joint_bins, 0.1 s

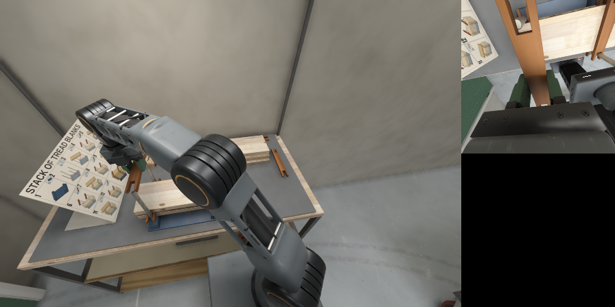R joints -46 34 65 -2 85 48, 434 378 297, -1 -7 -100, -2 -100 7, 31. Torso joints 497. Base. Head -12 46. Camera 19 151 727, 68 -14 -72, -20 -98 0

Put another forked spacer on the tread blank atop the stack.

127 129 129 128 126 129 1 128 128 128 128 128 128
